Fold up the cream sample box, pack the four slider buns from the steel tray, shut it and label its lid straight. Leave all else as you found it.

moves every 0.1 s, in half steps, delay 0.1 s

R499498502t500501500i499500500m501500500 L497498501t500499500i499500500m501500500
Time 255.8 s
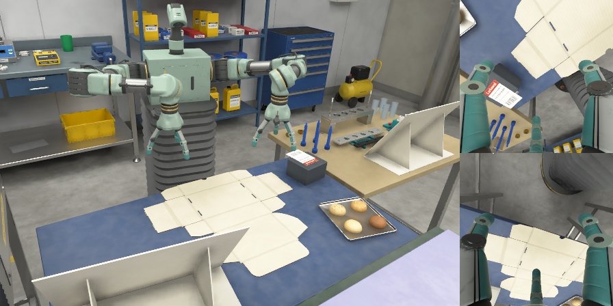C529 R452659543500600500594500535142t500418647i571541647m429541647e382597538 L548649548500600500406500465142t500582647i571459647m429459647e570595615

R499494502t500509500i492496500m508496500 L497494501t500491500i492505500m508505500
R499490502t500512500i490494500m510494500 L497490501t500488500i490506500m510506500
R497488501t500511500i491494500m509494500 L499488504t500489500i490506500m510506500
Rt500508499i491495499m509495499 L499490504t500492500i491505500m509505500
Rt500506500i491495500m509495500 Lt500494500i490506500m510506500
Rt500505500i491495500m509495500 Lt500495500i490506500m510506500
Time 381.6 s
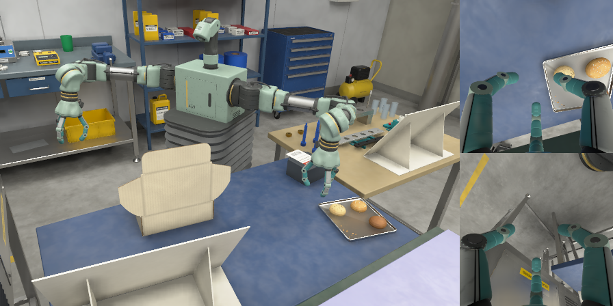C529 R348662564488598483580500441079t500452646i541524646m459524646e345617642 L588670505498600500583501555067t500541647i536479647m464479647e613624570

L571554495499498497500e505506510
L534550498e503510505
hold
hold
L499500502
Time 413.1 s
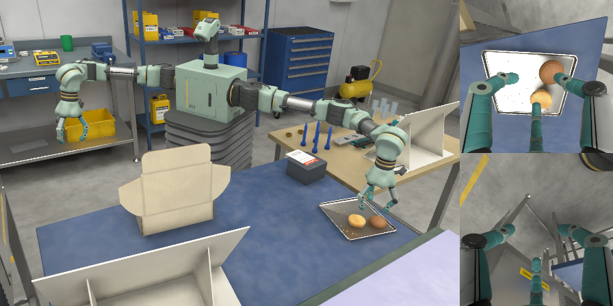C529 R349662564488598483580500441079t500452646i541524646m459524646e345617642 L630679492499600500579501439066t500541647i536479646m465480646e606625556

hold
hold
hold
L501496503
hold
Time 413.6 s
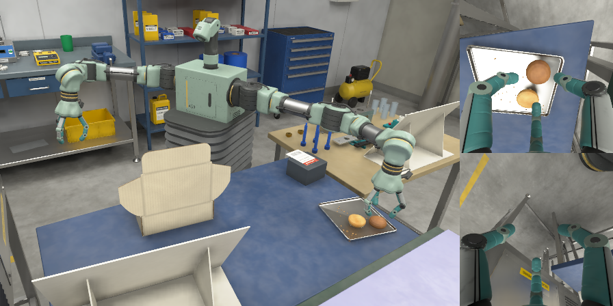C529 R349662564488598483580500441079t500452646i541524646m459524646e345617642 L632679488499600500581501442066t500541647i536479646m465480646e602625552

hold
hold
hold
hold
hold
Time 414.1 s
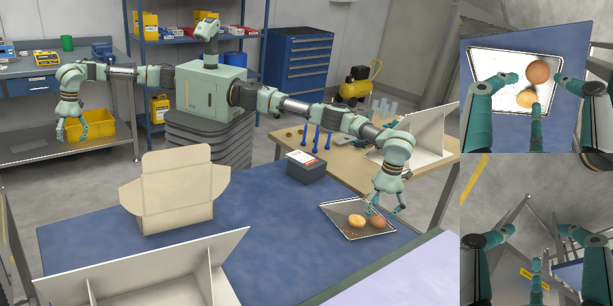C529 R349662564488598483580500441079t500452646i541524646m459524646e345617642 L632679488499600500581501442066t500541647i536479646m465480646e602625551

hold
hold
hold
hold
hold
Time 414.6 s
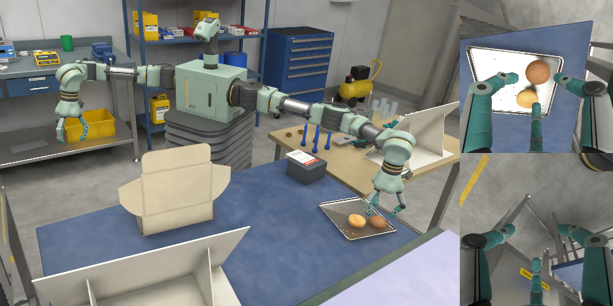C529 R349662564488598483580500441079t500452646i541524646m459524646e345617642 L632679488499600500581501442066t500541647i536479646m465480646e602625551

hold
hold
hold
hold
hold
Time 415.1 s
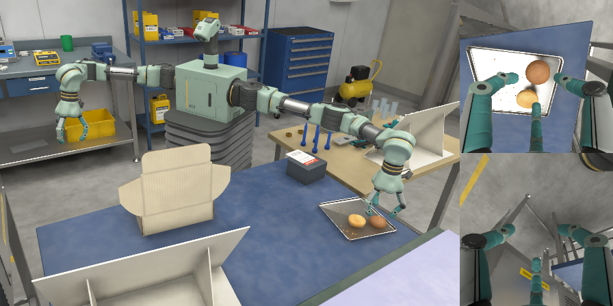C529 R349662564488598483580500441079t500452646i541524646m459524646e345617642 L632679488499600500581501442066t500541647i536479646m465480646e602625551

hold
hold
hold
hold
hold
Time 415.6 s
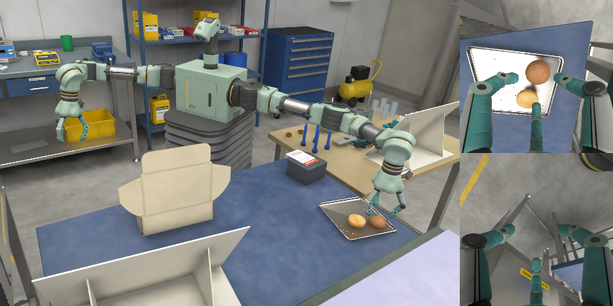C529 R349662564488598483580500441079t500452646i541524646m459524646e345617642 L632679488499600500581501442066t500541647i536479646m465480646e602625551

hold
hold
hold
hold
hold
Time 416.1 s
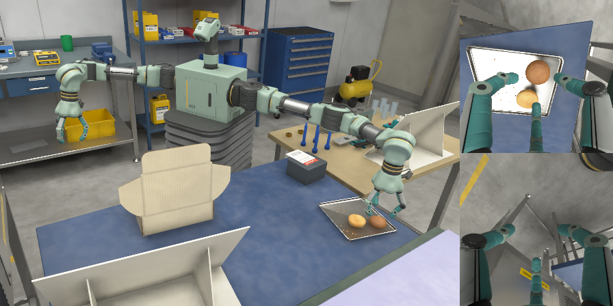C529 R349662564488598483580500441079t500452646i541524646m459524646e345617642 L632679488499600500581501442066t500541647i536479646m465480646e602625551

hold
hold
hold
hold
hold
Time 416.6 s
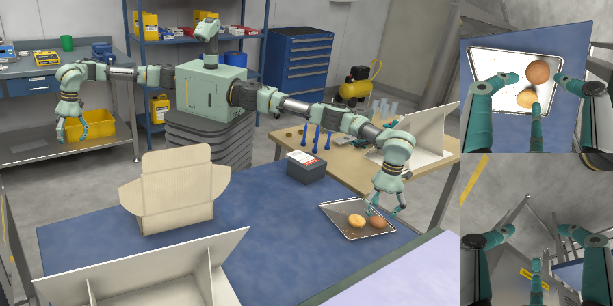C529 R349662564488598483580500441079t500452646i541524646m459524646e345617642 L632679488499600500581501442066t500541647i536479646m465480646e602625551

hold
hold
hold
hold
hold
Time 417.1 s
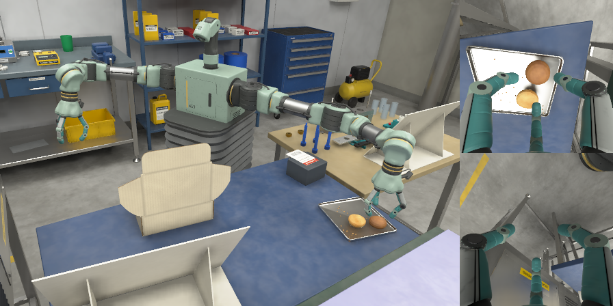C529 R349662564488598483580500441079t500452646i541524646m459524646e345617642 L632679488499600500581501442066t500541647i536479646m465480646e602625551

hold
hold
hold
hold
hold
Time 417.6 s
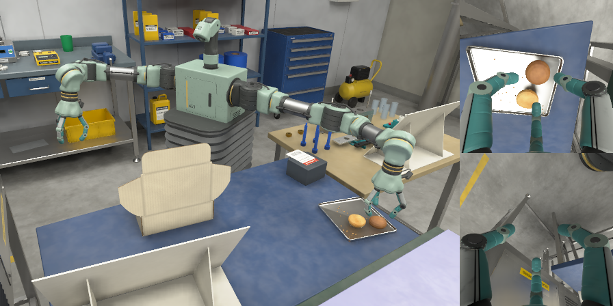C529 R349662564488598483580500441079t500452646i541524646m459524646e345617642 L632679488499600500581501442066t500541647i536479646m465480646e602625551

hold
hold
hold
hold
hold
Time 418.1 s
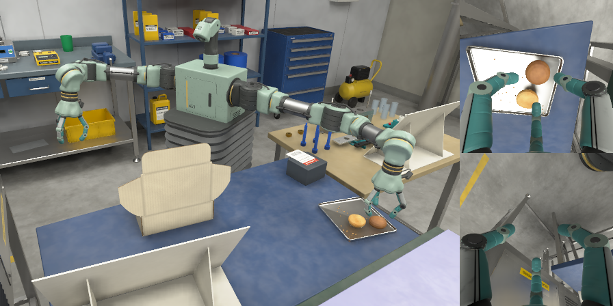C529 R349662564488598483580500441079t500452646i541524646m459524646e345617642 L632679488499600500581501442066t500541647i536479646m465480646e602625551

hold
hold
hold
hold
L505512506
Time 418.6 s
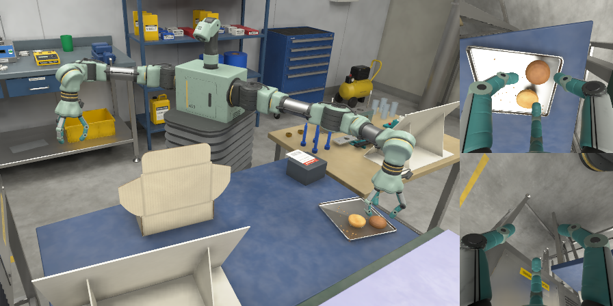C529 R349662564488598483580500441079t500452646i541524646m459524646e345617642 L632679488499600500581501442066t500541647i536479646m465480646e602625551

L508530507
L508544507
L505546506
L501546503
L501542503
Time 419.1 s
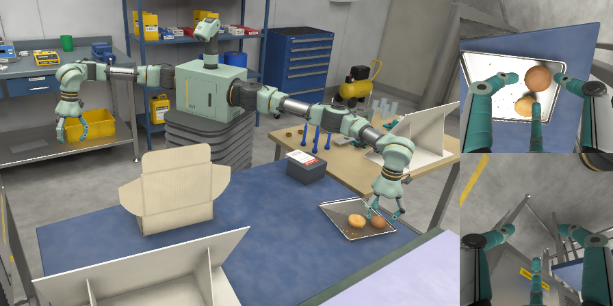C529 R349662564488598483580500441079t500452646i541524646m459524646e345617642 L633686488499600500581501442066t500541647i536479646m465480646e602626551

L499530502
hold
hold
L499498504
hold
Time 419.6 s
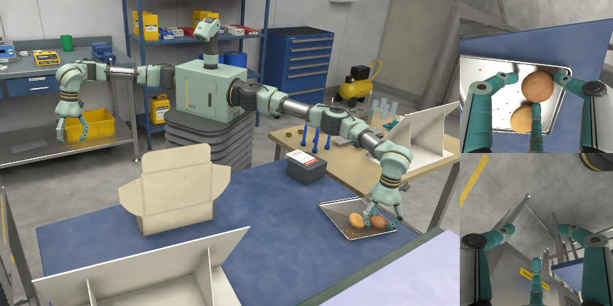C529 R349662564488598483580500441079t500452646i541524646m459524646e345617642 L633691488499600500581501442066t500541647i536479646m465480646e602627551

hold
Lt500497500i498501500m502501500
Li499501500
Lt500497500
Lt500497500i499501500m502501500
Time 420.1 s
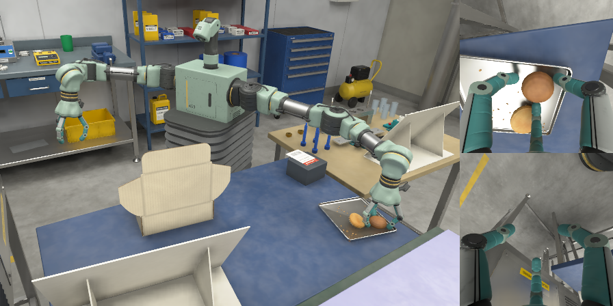C529 R348662564488598483580500441079t500452646i541524646m459524646e345617642 L633691488499600500581501442063t500539647i535480646m466480646e602627551

Lt500497500
Lt500497500i498501500
Lt500497500m502501500
hold
Li498501500
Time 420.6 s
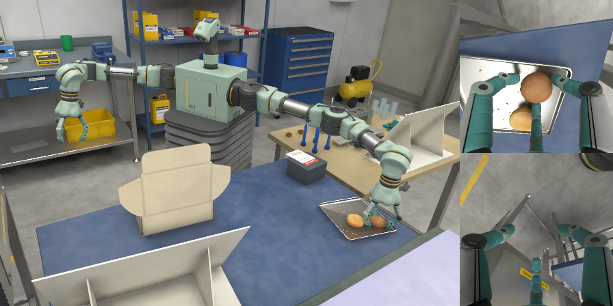C529 R349662564488598483580500441079t500452646i541524646m459524646e345617642 L633691488499600500581500442058t500535647i534481646m467481646e602627551

Lt500501500
Lt500502500
Li499501500
Lt500502499
hold
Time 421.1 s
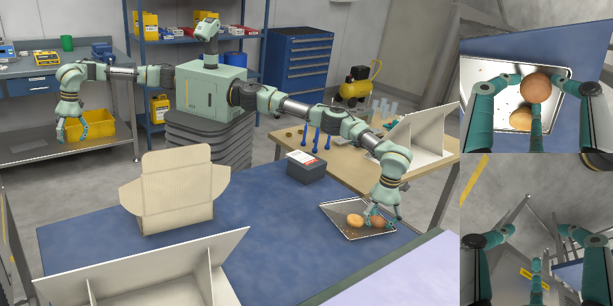C529 R349662564488598483580500441079t500452646i541524646m459524646e345617642 L633691488499600500581501442056t500536647i532482646m469482646e602627551

Lt500498500i498501500m502501500
Lt500499501i499500501
Lt500499501i498500501
Lt500499500
hold
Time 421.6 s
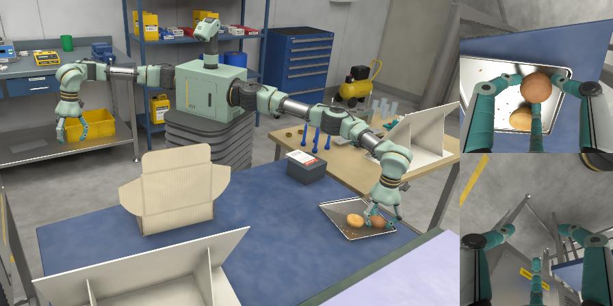C529 R348662564488598483580500441079t500452646i541524646m459524646e345617642 L633691488499600500581501442054t500535647i530483647m470483646e602627551

Li499500500
Lt500499500
hold
hold
hold
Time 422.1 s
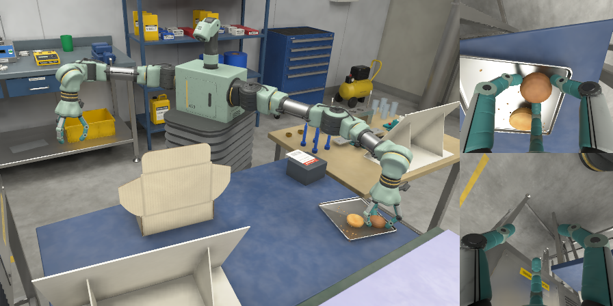C529 R349662564488598483580500441079t500452646i541524646m459524646e345617642 L633691488499600500581501442053t500534647i530483647m470483646e602627551

Lt500498500i498500500m501501500
Li499500500
hold
Lm502501500
hold
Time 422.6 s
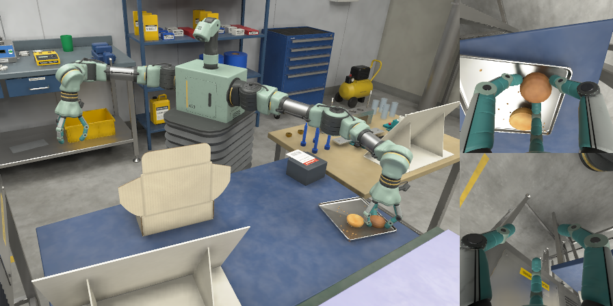C529 R349662564488598483580500441079t500452646i541524646m459524646e345617642 L633691488499600500581501442051t500533647i530483647m471483646e602627551

hold
hold
hold
hold
L499490502
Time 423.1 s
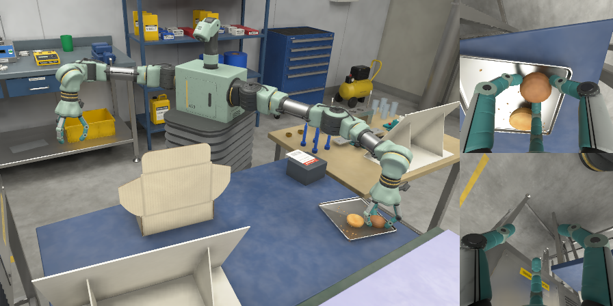C529 R349662564488598483580500441079t500452646i541524646m459524646e345617642 L633691488499600500581501442051t500532647i530483647m472484646e602627551

L499482502
L499470504
L499458504
L499444504
L499436504
